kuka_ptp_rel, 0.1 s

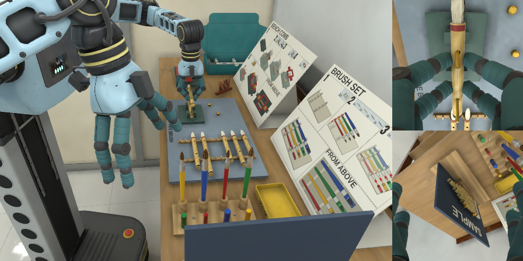R joints 113 79 -86 124 98 -99 -24, 410 -305 305, 26 0 -97, 33 94 9, 112, tips 19 -66 131, 19 66 131, -19 66 131, -19 -66 131. L joints 54 69 -62 124 75 -92 -114, 393 262 98, 2 1 -100, 97 25 2, 7, tips 19 11 129, 19 -11 129, -19 -11 129, -19 11 130. Torso joints 689. Base. Camera 532 -643 583, -11 81 -57, 99 14 2

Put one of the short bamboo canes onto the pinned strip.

L: PTP_REL {A1 -0.82, A2 -0.34, A3 -0.58, A4 -0.45, A5 -1.08, A6 0.95, A7 0.02}
L: GRIP(0.0)
